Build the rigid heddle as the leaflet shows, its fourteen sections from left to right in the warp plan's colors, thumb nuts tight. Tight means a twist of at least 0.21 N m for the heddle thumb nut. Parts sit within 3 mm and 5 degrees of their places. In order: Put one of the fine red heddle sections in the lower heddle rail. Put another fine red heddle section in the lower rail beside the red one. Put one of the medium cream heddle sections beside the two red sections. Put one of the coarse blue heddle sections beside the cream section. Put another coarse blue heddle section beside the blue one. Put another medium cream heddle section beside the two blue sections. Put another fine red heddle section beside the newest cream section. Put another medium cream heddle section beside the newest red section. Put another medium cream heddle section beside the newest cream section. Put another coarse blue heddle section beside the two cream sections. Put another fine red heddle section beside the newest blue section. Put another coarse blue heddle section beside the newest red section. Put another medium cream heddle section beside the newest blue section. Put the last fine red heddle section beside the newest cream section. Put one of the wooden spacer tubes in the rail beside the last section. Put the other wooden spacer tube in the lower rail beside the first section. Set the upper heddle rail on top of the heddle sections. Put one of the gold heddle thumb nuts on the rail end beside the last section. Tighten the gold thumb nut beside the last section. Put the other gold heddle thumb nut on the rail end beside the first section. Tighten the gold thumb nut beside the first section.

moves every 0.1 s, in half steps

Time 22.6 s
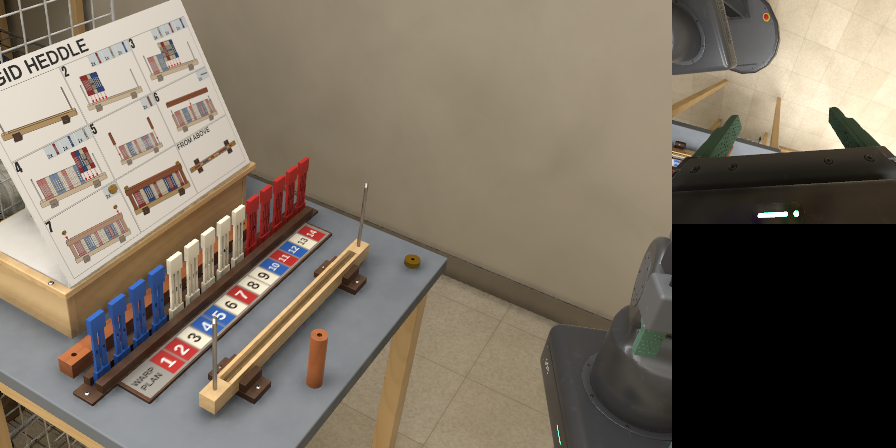C535 R579613363500600500489500401110e626530439

R499500502
B503502495
B511508483
B523515467
B534522453
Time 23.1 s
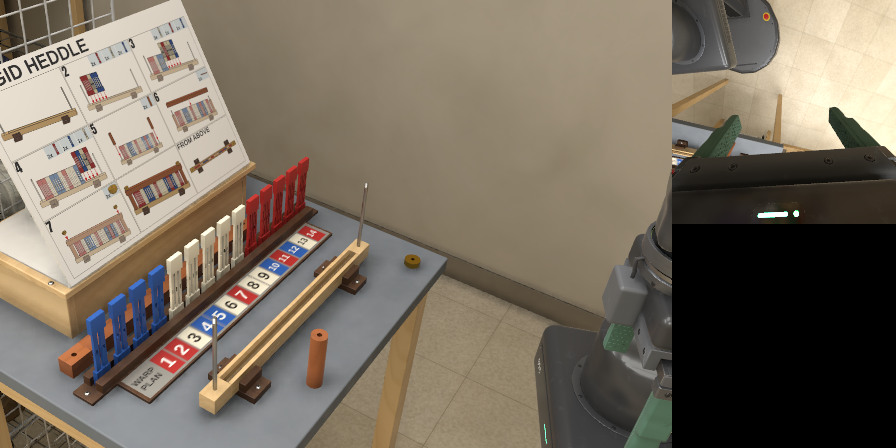C535 R572613363500600500484500401110e621530437

B543526441
B548529433
B550530429
B549530431
B545527436
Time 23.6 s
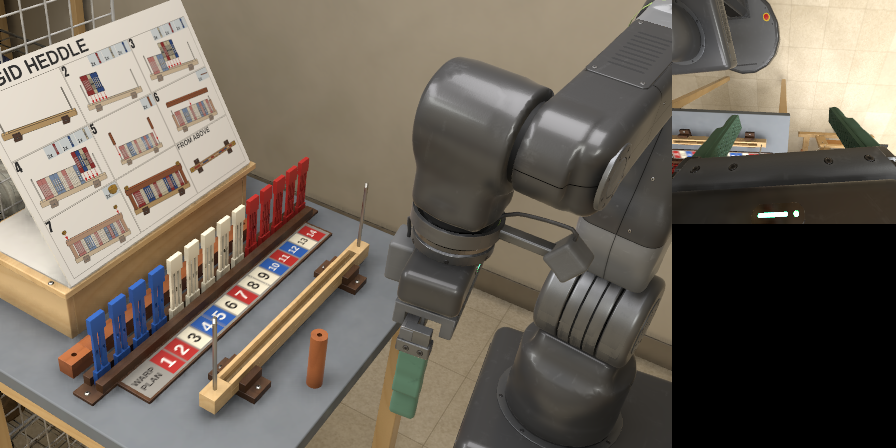C535 R530614370500600500461500408110e596530430

B537523446
B528518459
B517511475
hold
hold
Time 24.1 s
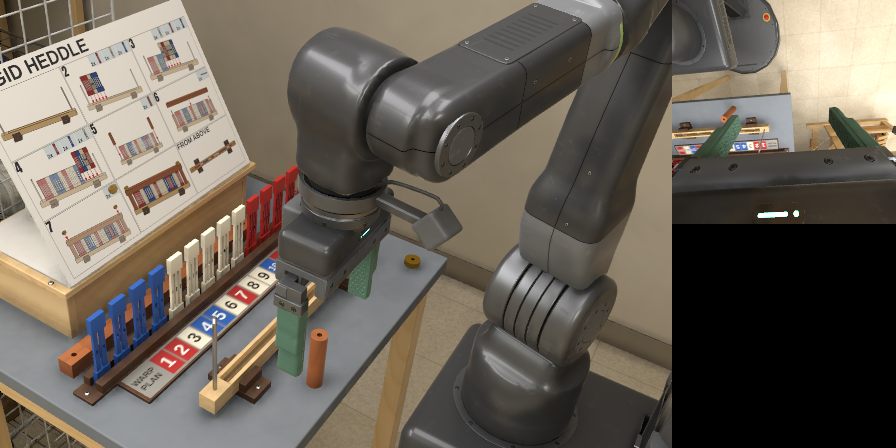C535 R509614379500600500449500414110e583530429

hold
hold
hold
hold
hold
R495506522500492500460
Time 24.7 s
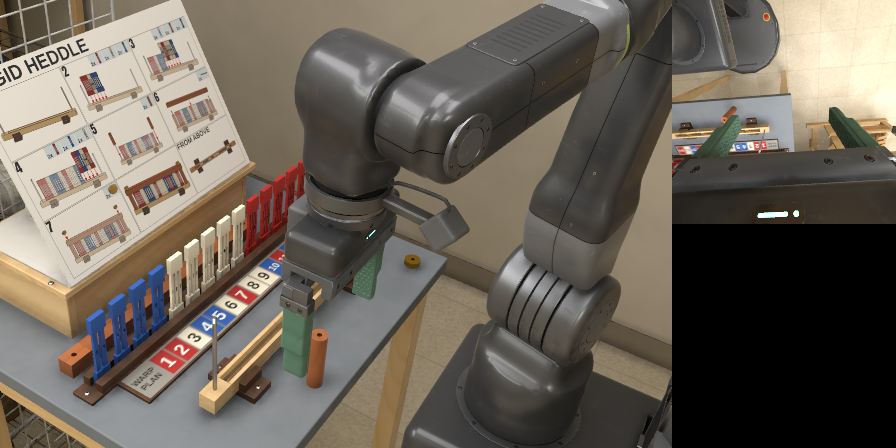C535 R509613378500600500450500414110e583530429

R490514546500484500460
R484522575500476500460
R481528596500468500460
R480532606500464500460
R478532610500462500460
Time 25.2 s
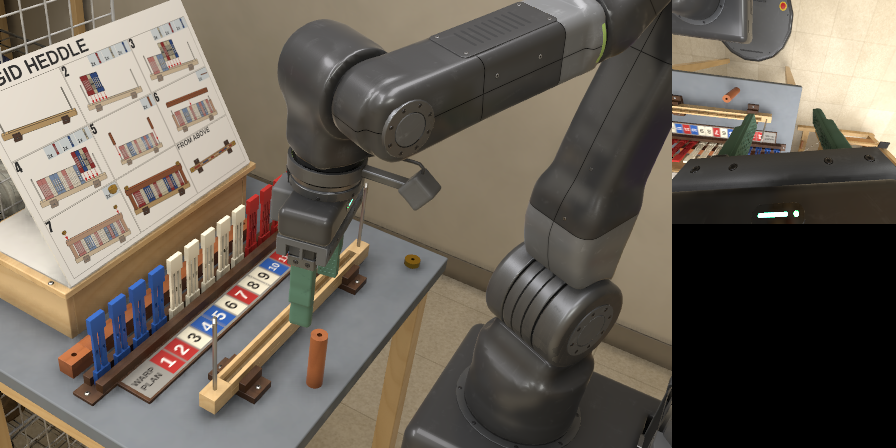C535 R505620398500600499472500404070e587531429

R476534609502462501460
R476534609502462501473
R476532609502462501500
R478532610502462501500
R478534610502462501500
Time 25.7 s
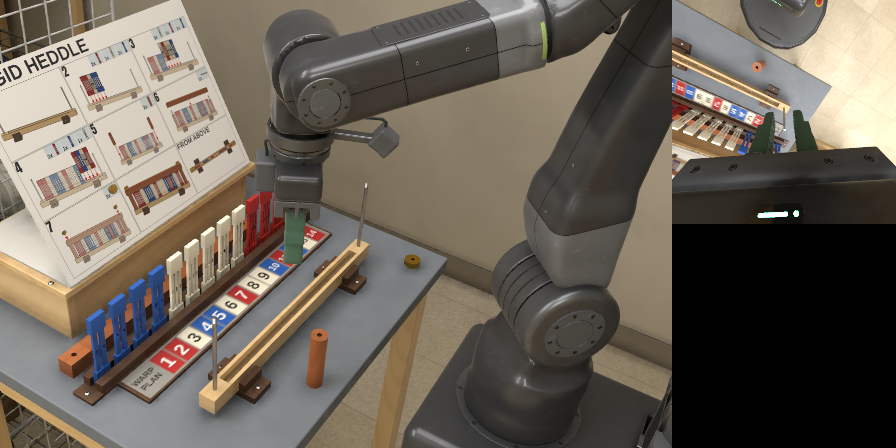C535 R499629427501600499506499400022e582530425

R478534610502462501500
R476534609502462501500
R476534609504462502500
R476534609504462502500
R478532610502462501500
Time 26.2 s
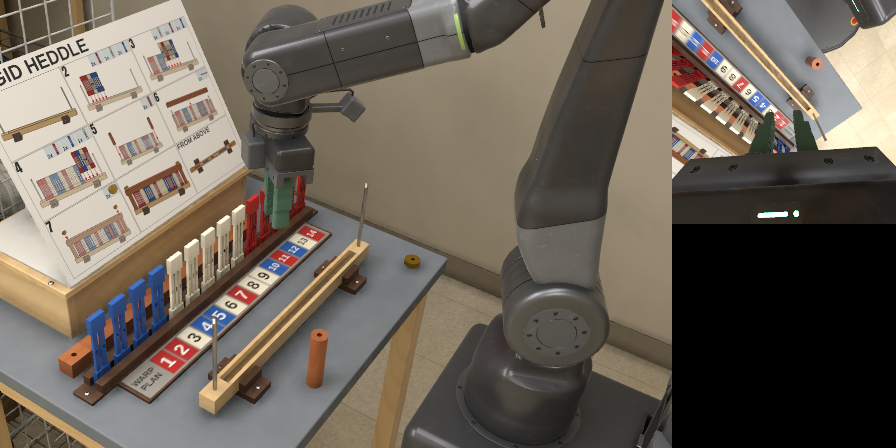C535 R493638456500600499540499409022e566531426

R478532610502462501500
R476532609502462501500
R476532609503462499500
R476534609502462501500
R477534607502462501500
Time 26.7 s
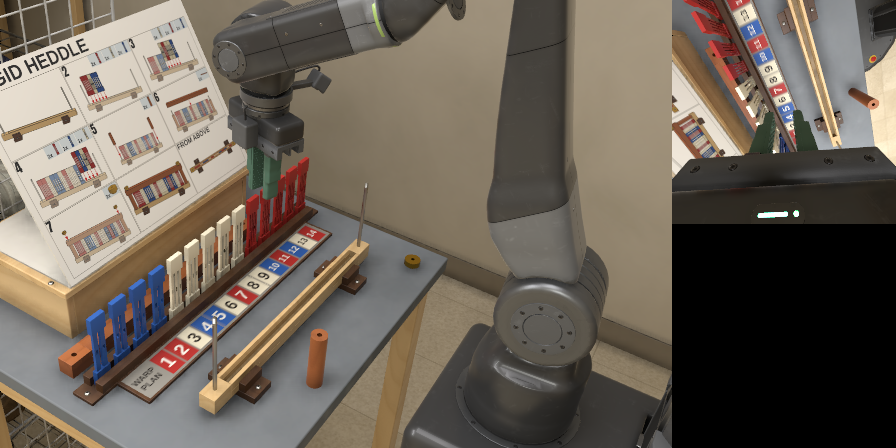C535 R487647485500600499570499428022e547536439

R479536604502464501500
R482546589502468501500
R486560571502476501500
R492568543502484501500
R495568518
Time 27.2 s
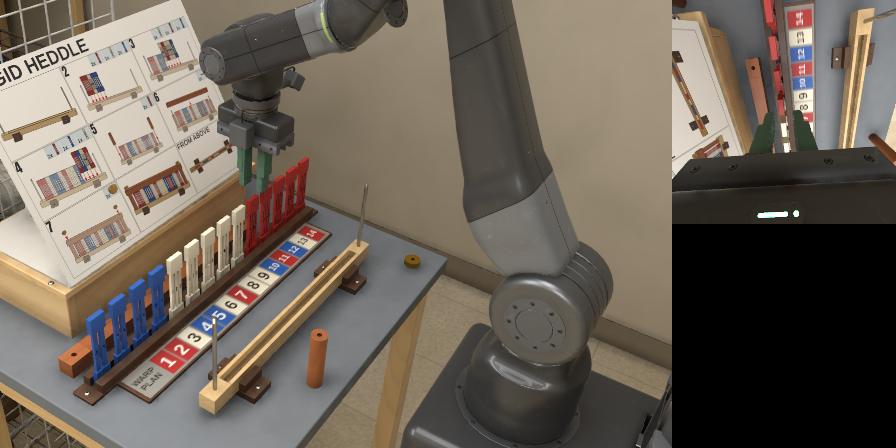C535 R482661506500600499585499448022e533545454

R500558504
R502546501
R501526498
hold
R501500498
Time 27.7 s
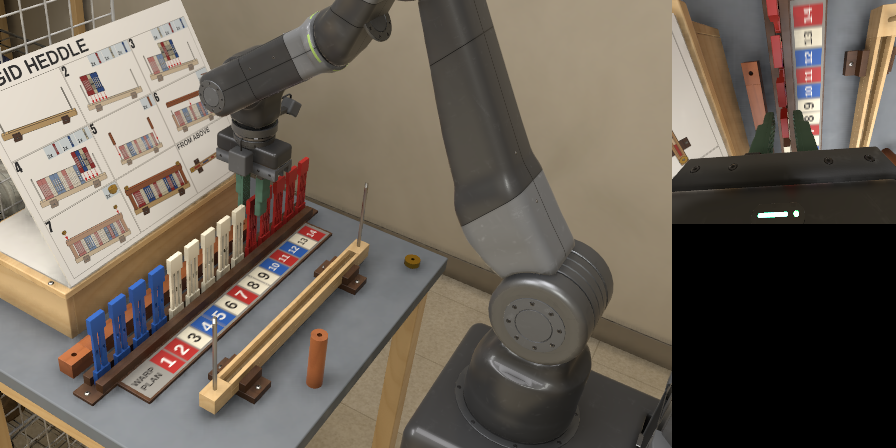C535 R482671507500600499586500449022e528548457

hold
hold
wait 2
R504496497
hold
hold
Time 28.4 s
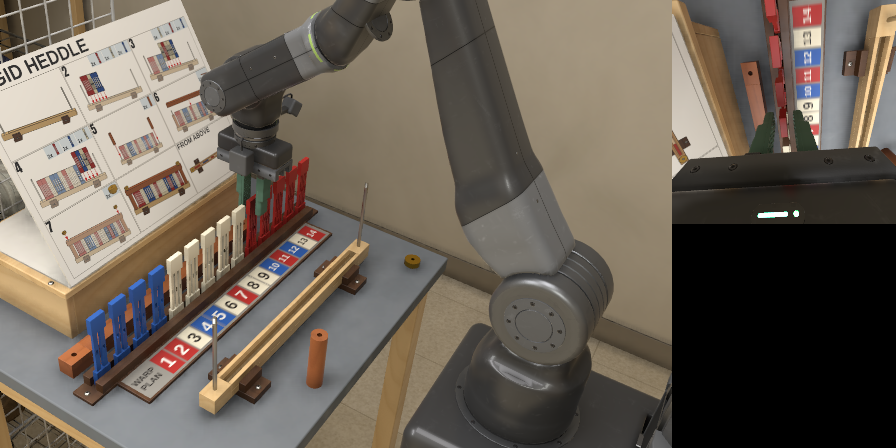C535 R482671506500600499586500448022e528548457

hold
R500500500500500500478
hold
hold
hold
hold
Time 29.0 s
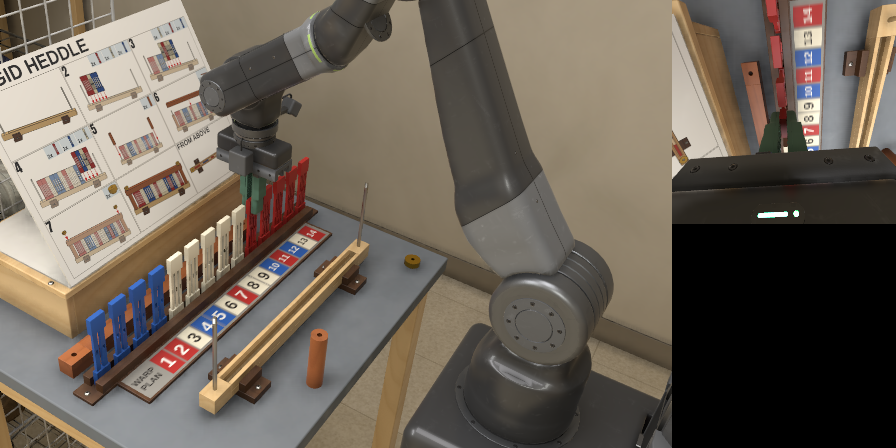C535 R482671507500600499586500448007e528548457

hold
R501494498
R501476498
R504458497502498501500
R510450494
R518452487
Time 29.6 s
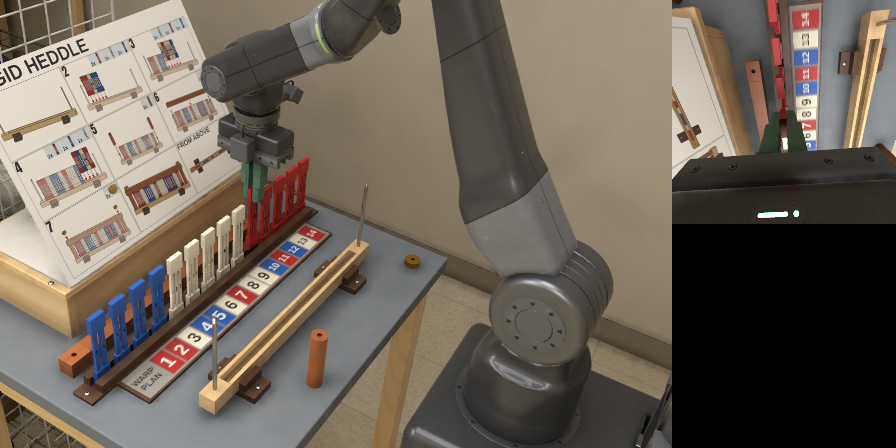C535 R483664506500600500586500449007e532545454

R528468472
R534484450
R518494424
R494496405
R479498395
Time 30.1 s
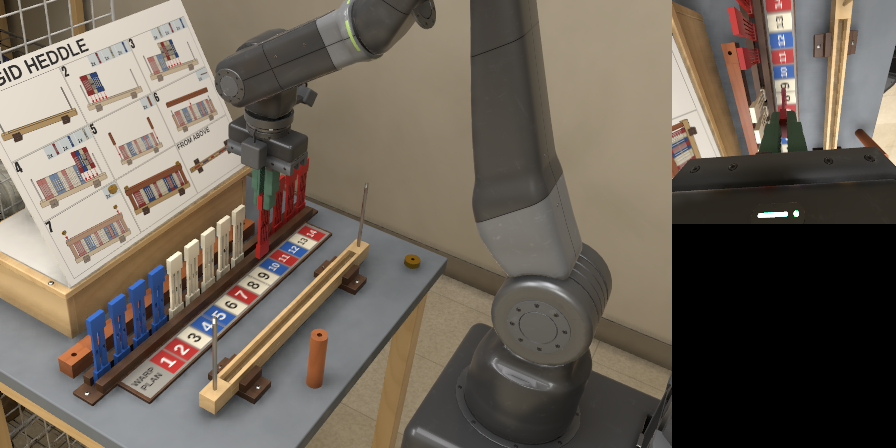C535 R488659493500600501586501449007e539539444

R474500392
R474500392498500499500
R472500392
R472498392
R472498392
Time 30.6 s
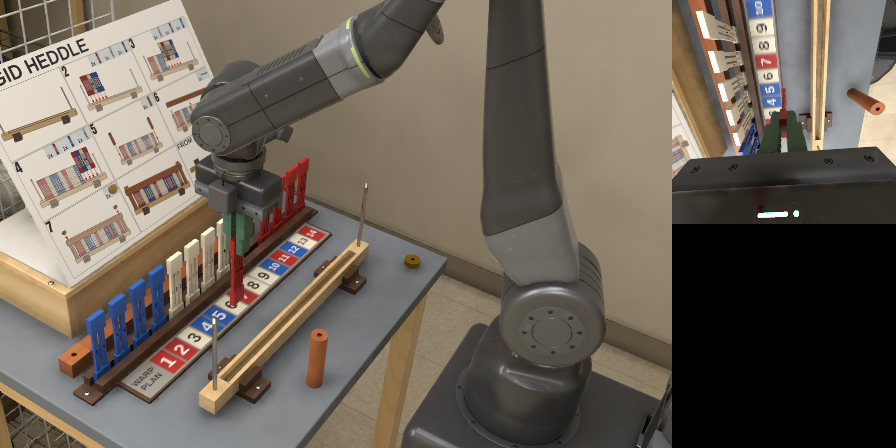C535 R479659462501600501586500449007e540537432

R476500393
R481502396
R501504409
R522508426
R533508449
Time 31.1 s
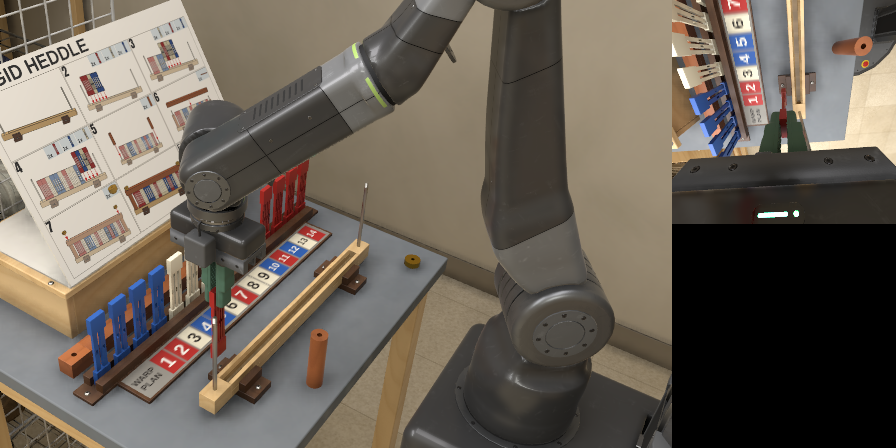C535 R478661437500600501586500449007e542536423

R533508470
R522504487
R509500496
hold
hold
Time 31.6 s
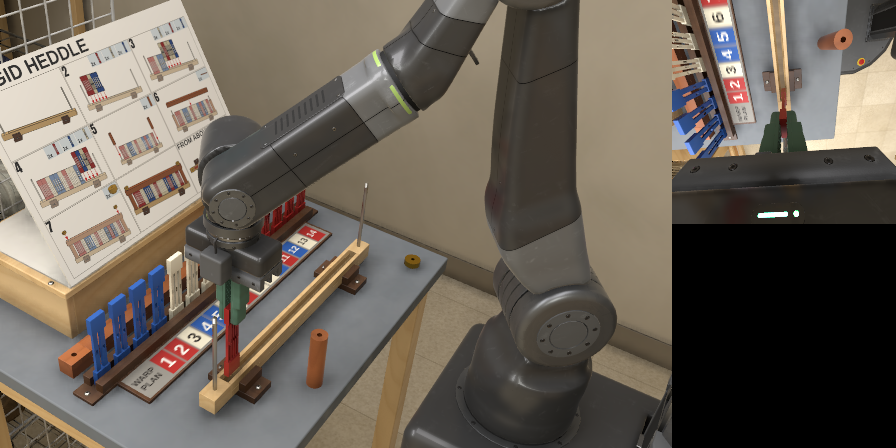C535 R482662432500600500586500449007e544535421

hold
hold
hold
R501500503
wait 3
R502504501499500502500
R502510501
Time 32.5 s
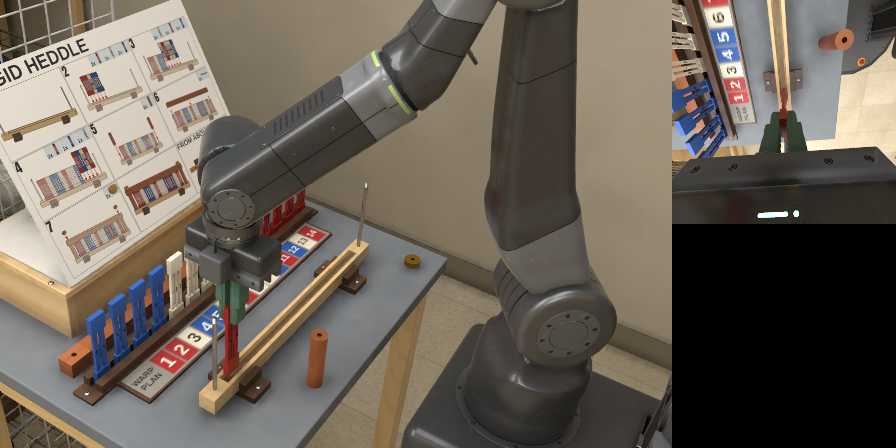C535 R482662433500600500586500449007e544536421

R503516499
R499518497
R499514497
R501508498500500500510
R502504501499500502504
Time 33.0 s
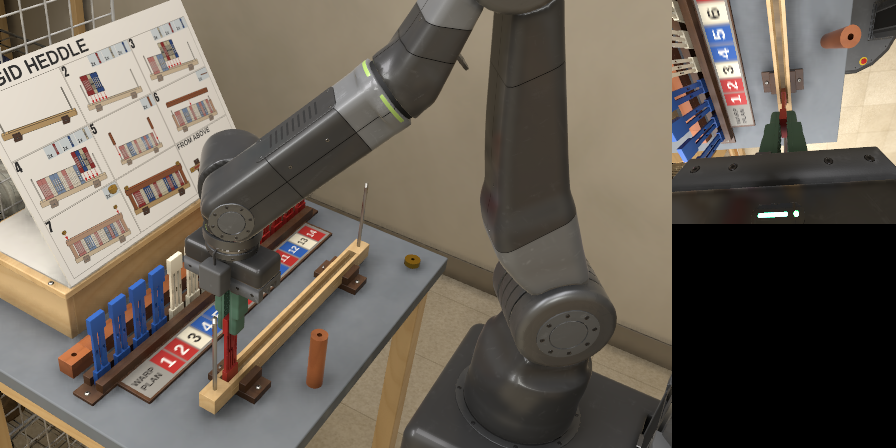C535 R482666432500600500586500449007e541537421

hold
hold
hold
hold
hold
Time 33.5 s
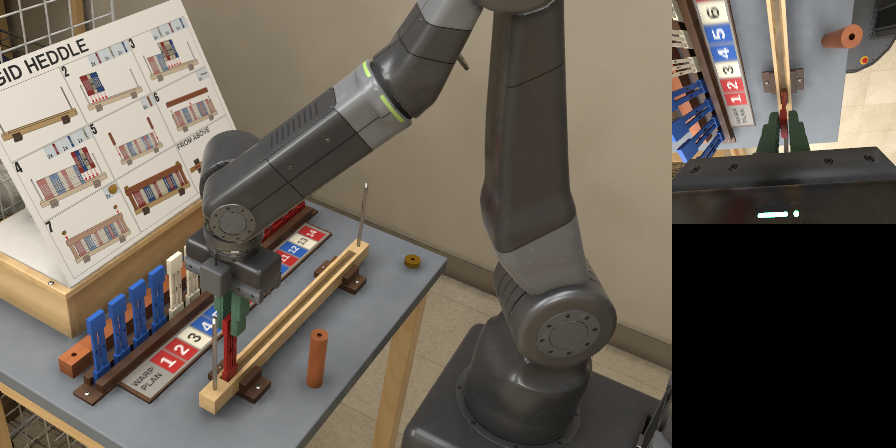C535 R482666432499600499586500449011e541537421

hold
hold
R502478501
R502458501501500498500
R503450499
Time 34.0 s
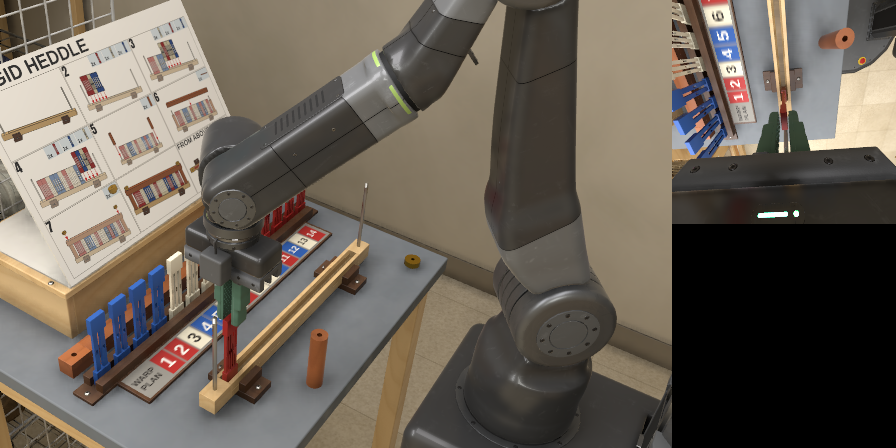C535 R482662432500600500586500449011e544536421

R502458505501500498511
R504476545
R506492586
R508502607
R509504610
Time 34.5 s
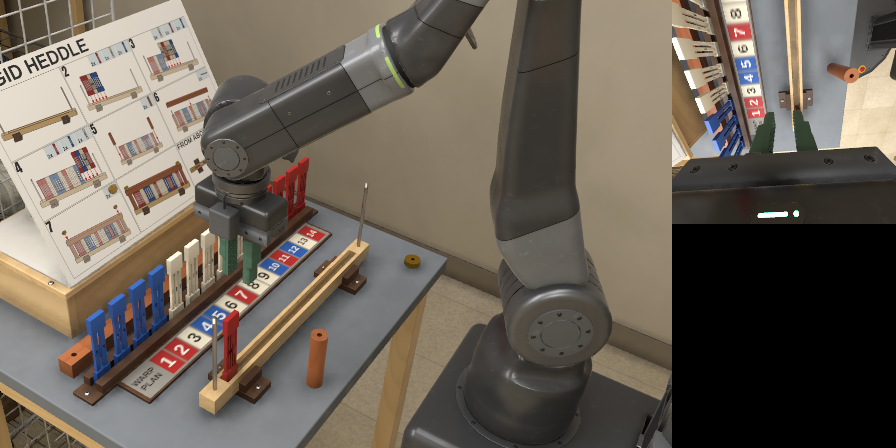C535 R483657450500600499586499449022e547535426

R508504612
R508504612
R508506612502500501500
R508504612
R508504612
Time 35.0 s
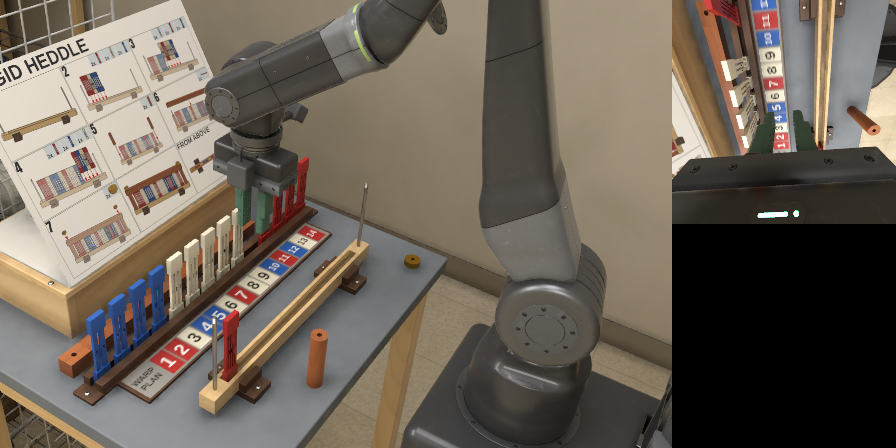C535 R485658477500600499586500449022e542537438

R508504612
R508504612
R508504612
R509506601
R507512587
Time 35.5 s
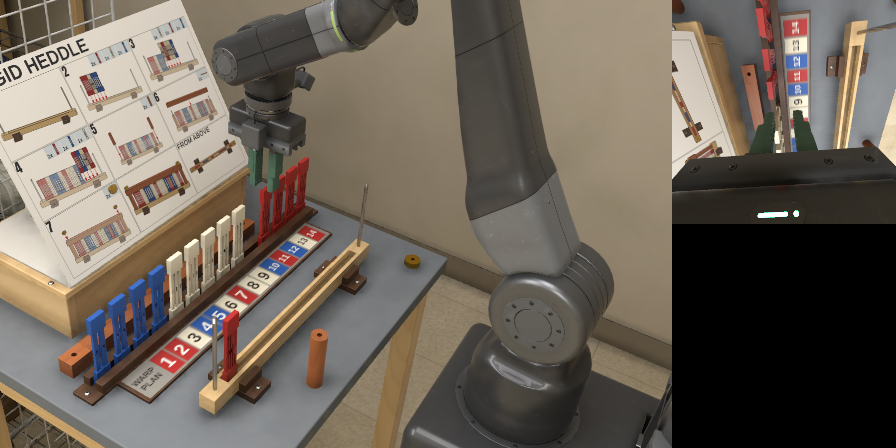C535 R487659509500600499586500449022e536543453

R505528556
R502544530
R502548510
R502542501
R501524498
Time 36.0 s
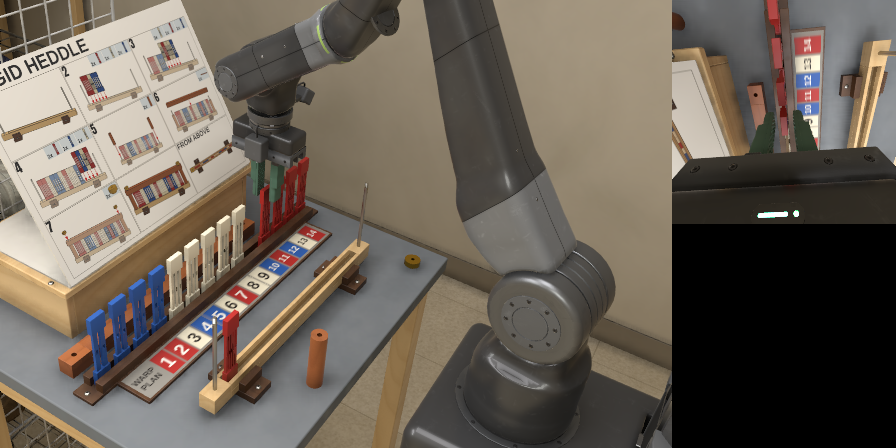C535 R487670515500600500586500449022e530549461

hold
hold
hold
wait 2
R500498496
hold
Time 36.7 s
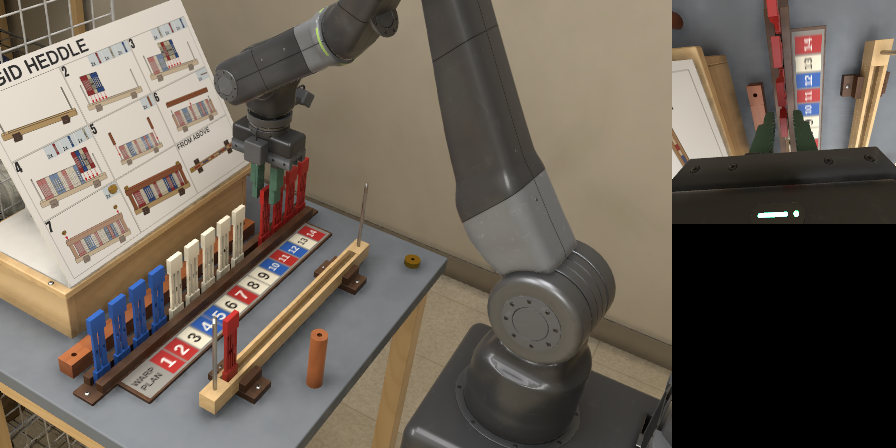C535 R487671515500600500586500449022e530549461

hold
hold
R503498499500500500478
hold
hold
R501500498
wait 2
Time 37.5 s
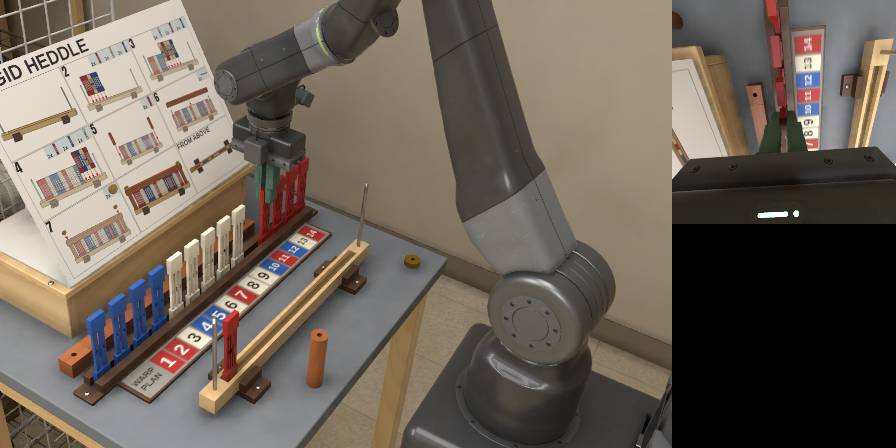C535 R487671515500600500586500449007e530549461

R501496498
R501478498
R502456496
R511448492
R519452485
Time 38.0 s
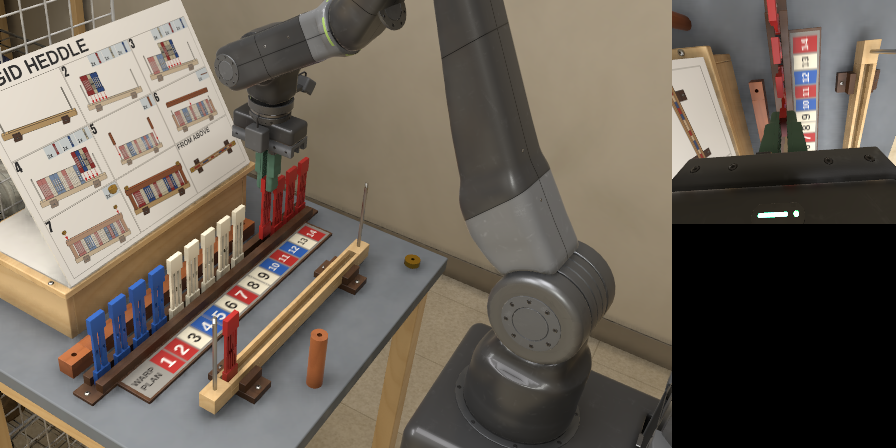C535 R487665514500600500586500449007e533546458

R530468468
R532484447
R513494421
R492498402
R477498392
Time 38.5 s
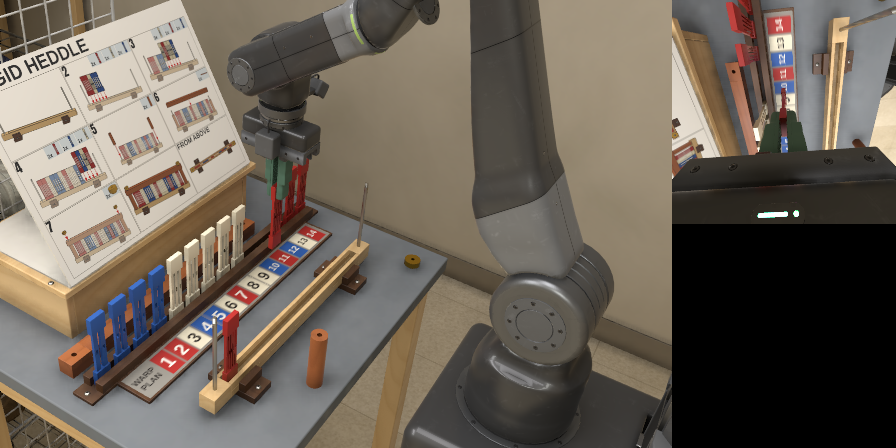C535 R492659498500600500586500449007e540540447

R471498389
R469498388
R469500390
R470500391
R470500391
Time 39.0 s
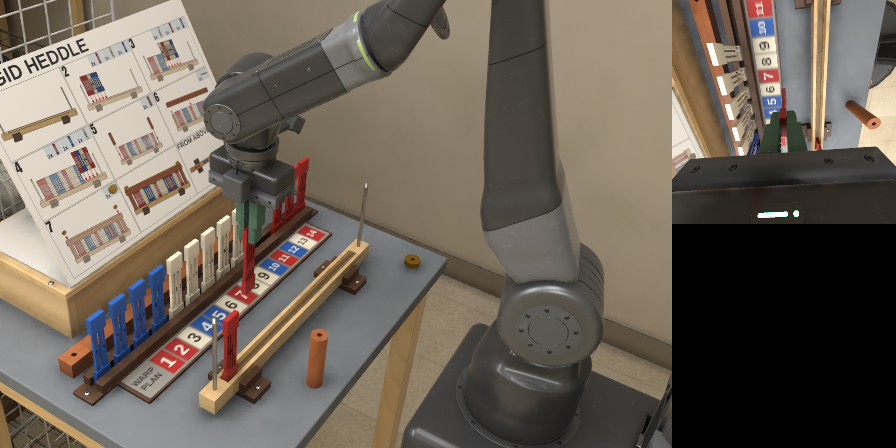C535 R484659471500600501586500449007e542537434

R471498389
R476500393
R496504406
R519508422
R533508445
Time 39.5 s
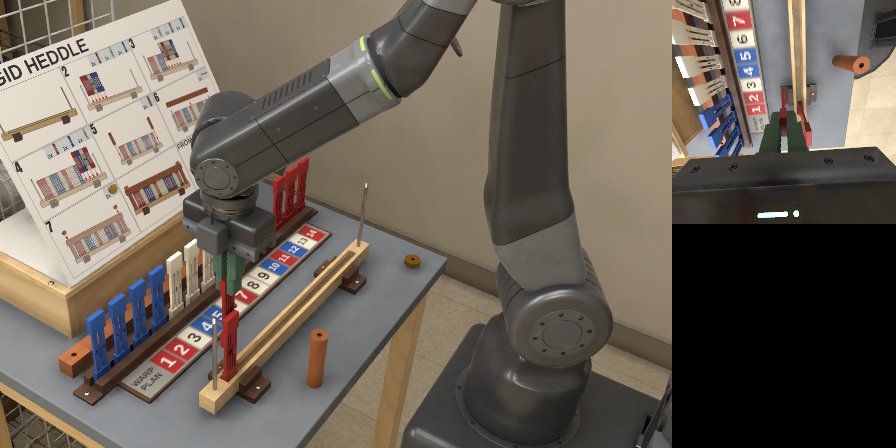C535 R480660442500600501586500449007e543536425

R535506466
R522504484
hold
R502500501
hold
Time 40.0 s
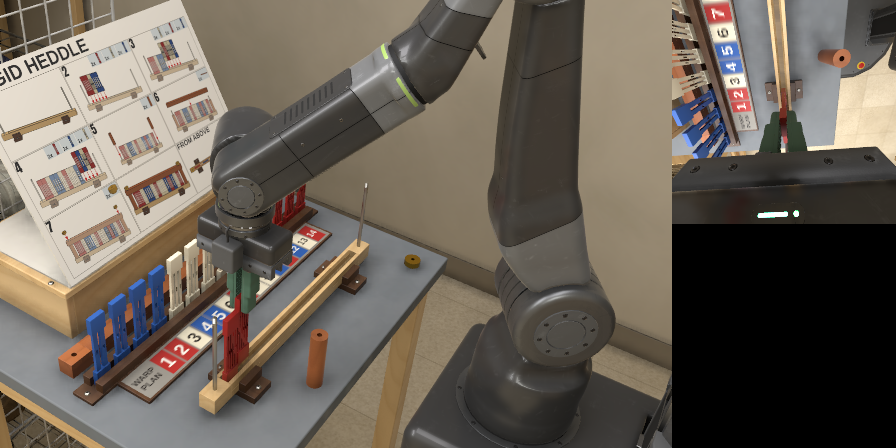C535 R485661437500600500586500449007e546535423

hold
hold
hold
R501500503
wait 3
R503506499
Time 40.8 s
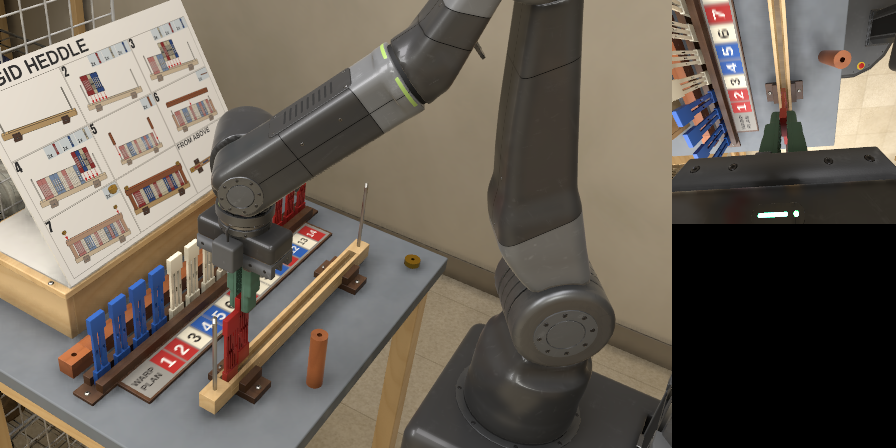C535 R485661438500600500586500449007e546535423

R503512499
R501516498
R501518498
R501514498
R500508500500502500510
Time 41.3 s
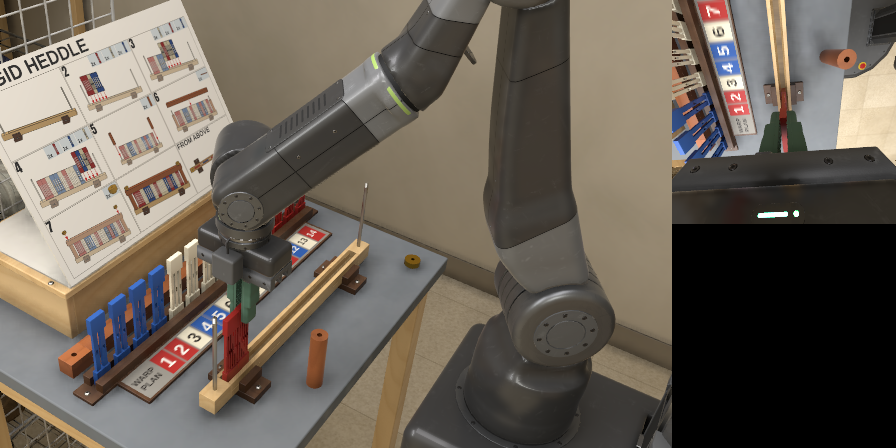C535 R485666437500600500586500449007e543536423

R500502500500502500504
R502500501500500500500
R503500499
hold
hold
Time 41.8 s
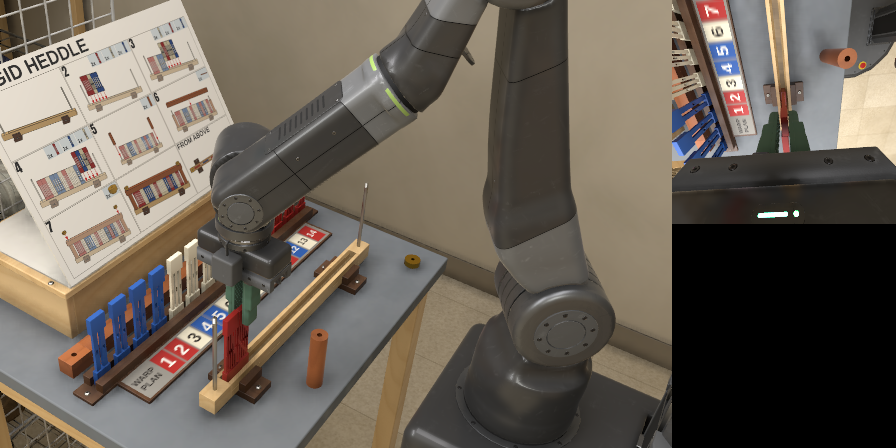C535 R485666437500600500586500449011e542536423

hold
hold
hold
hold
hold
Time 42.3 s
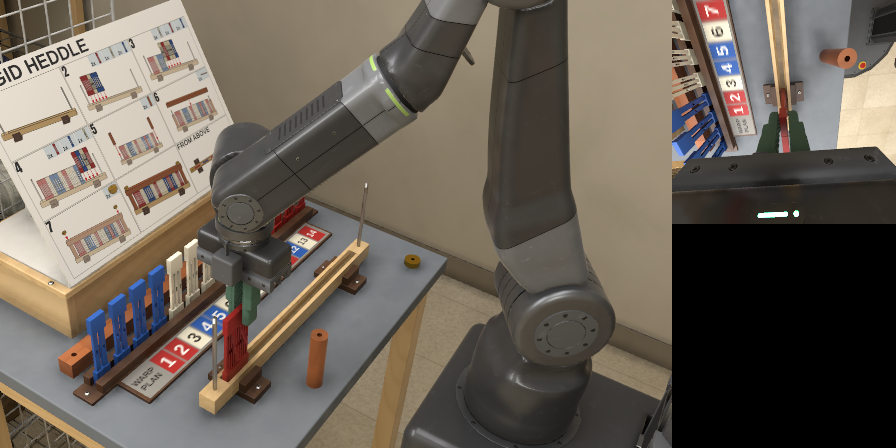C535 R485666437500600500586500449011e542536423

hold
hold
hold
hold
hold
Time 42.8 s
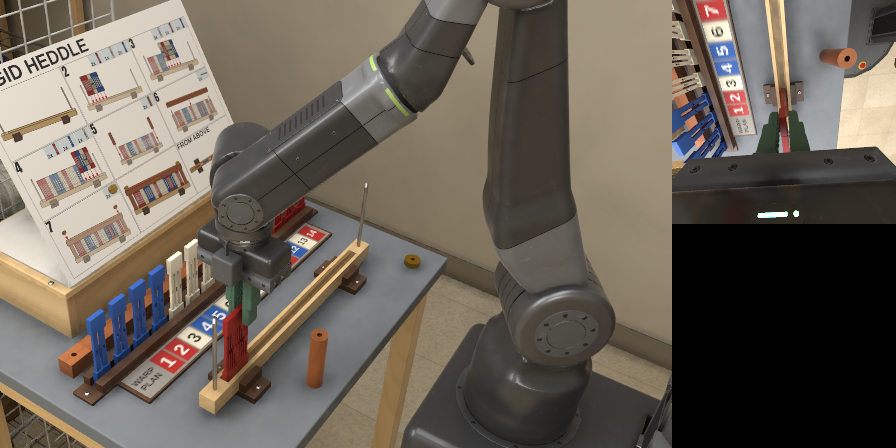C535 R485666437500600500586500449011e542536423

hold
hold
hold
hold
R502480501
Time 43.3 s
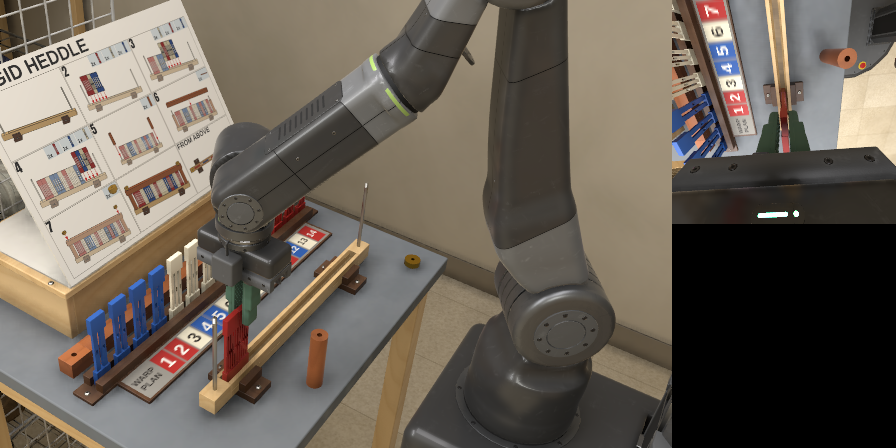C535 R485666437500600500586500449011e542536423

R502462501
R502454501
R497458505500500500511
R478474525
R456494547
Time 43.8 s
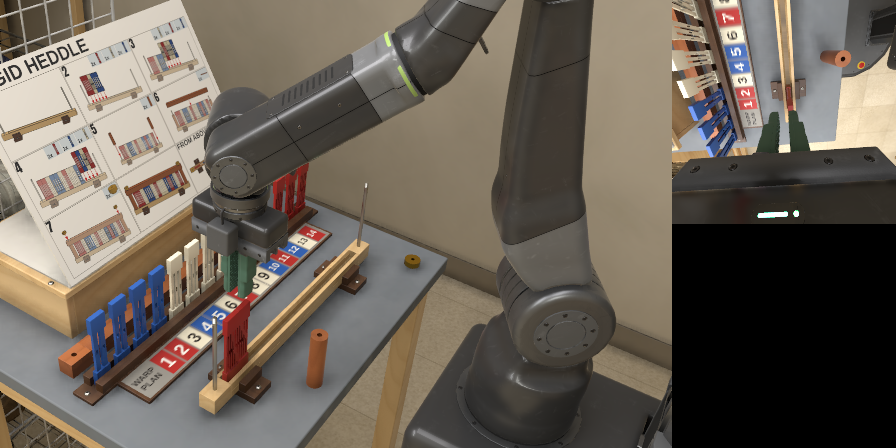C535 R483656439500600500586500449011e548534424

R441506564
R432508571
R431508575
R433508574
R442510565
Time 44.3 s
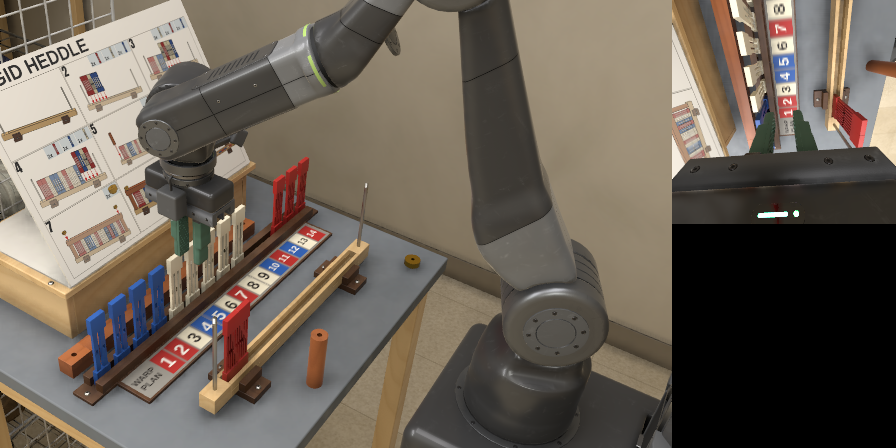C535 R465658458501600500586499449022e531541431

R454516551
R471532530
R487546516
R497546505
R502538501
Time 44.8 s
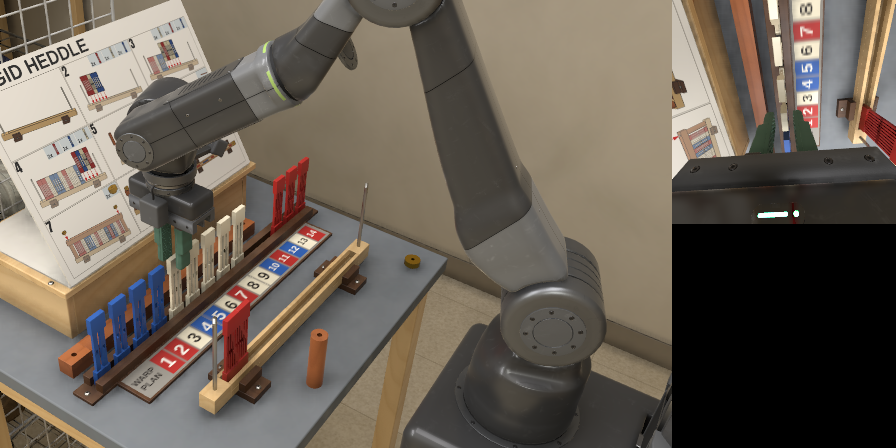C535 R458668466501600500586499449022e520547436

R503520499
R503506499
hold
hold
R502498501500500500478
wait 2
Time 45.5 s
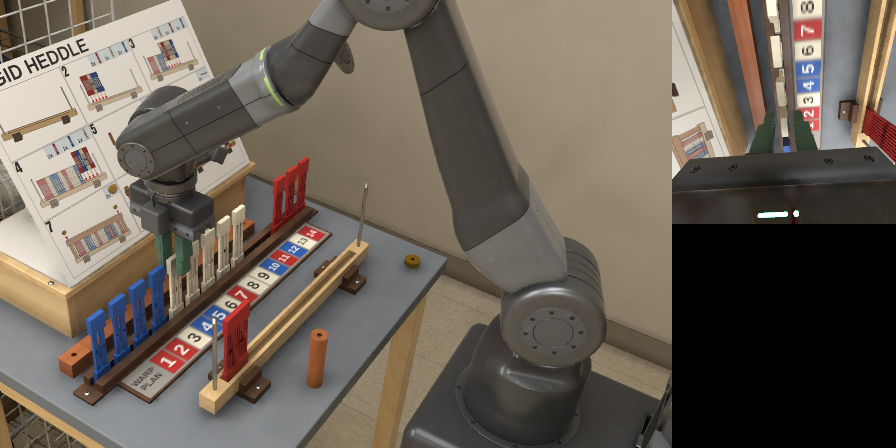C535 R458671466500600500586500449022e519549436

hold
hold
hold
R503496499
R503478499
R503456499
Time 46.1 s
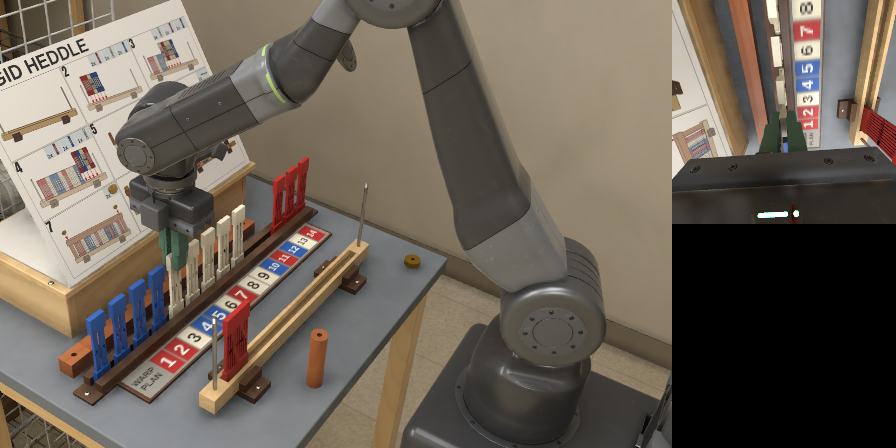C535 R458669466500600500586500449007e520548436

R510448494
R522452487
R546468472
R566484455
R580496440
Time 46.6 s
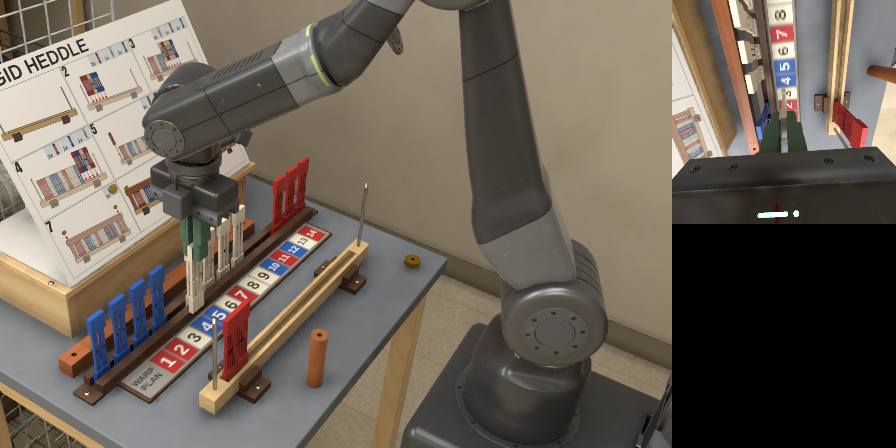C535 R466659460500600500586500449007e532541432

R583500434
R578504439
R569506448
R556508461
R542508474
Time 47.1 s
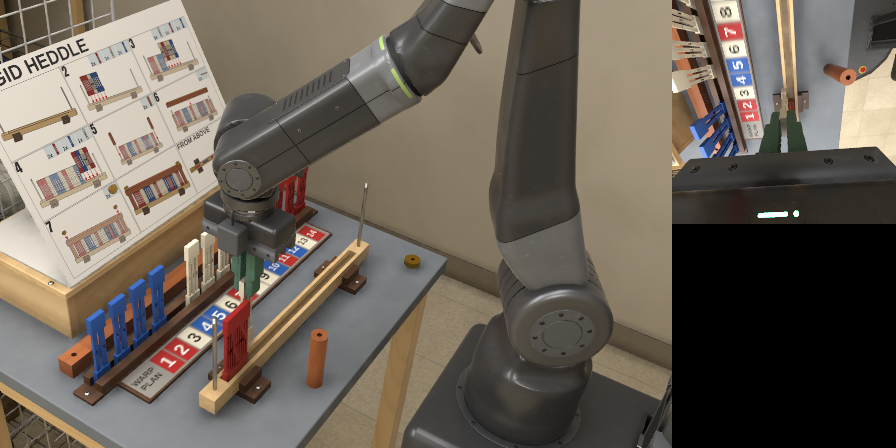C535 R485661445500600500586500449007e546535426

R522506487
R509500496
hold
hold
R500508500
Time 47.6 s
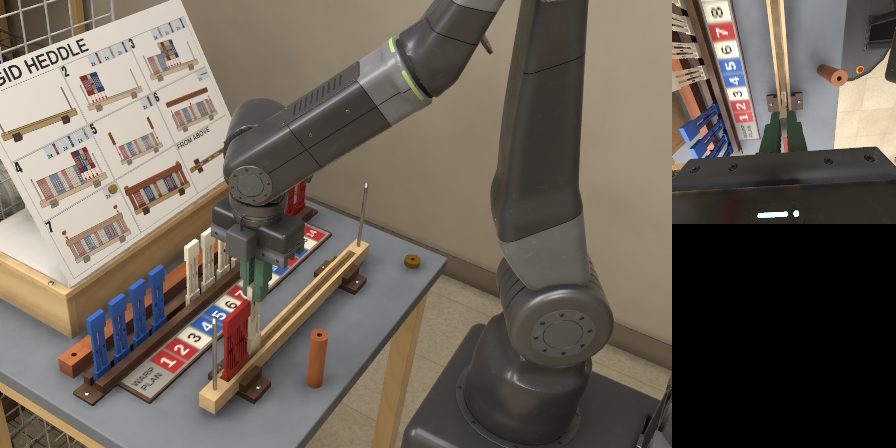C535 R488661443500600500586500449007e548534425

R500514500
R501518498
R501518498
R501514498
R501508498500500500510
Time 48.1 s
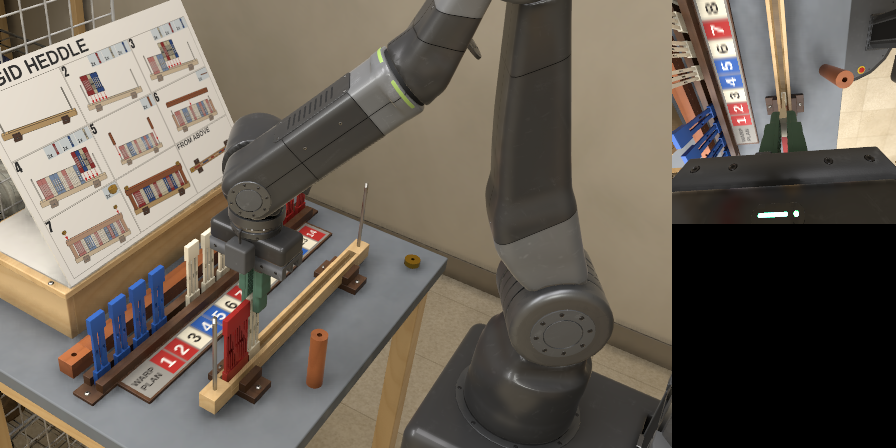C535 R488666443500600500586500449007e544536425

R500502500500500500504
R500500500
hold
hold
R502500501
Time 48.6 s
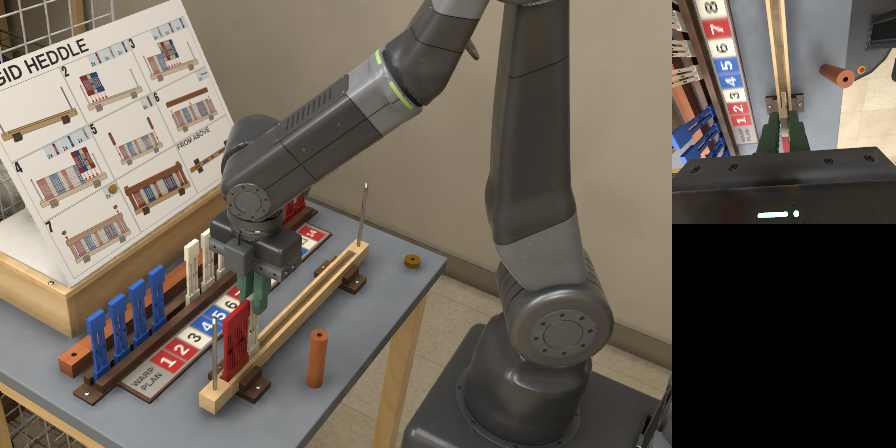C535 R488666443501600500586500449011e543536425

hold
hold
hold
hold
hold
